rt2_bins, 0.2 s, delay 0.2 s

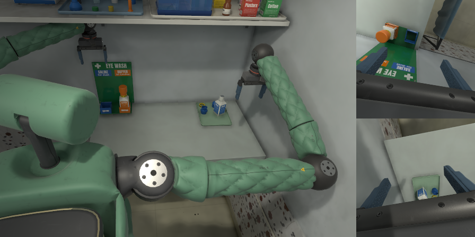R 488 -751 358, 0 2 -100, 0 100 2, 110. L 868 -26 379, 0 0 -100, 0 100 0, 110. Camera -353 -207 957, 75 -19 -63, -19 -98 6

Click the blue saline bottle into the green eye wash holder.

0 129 127 124 130 127 128 0 128 128 128 128 128 128 0
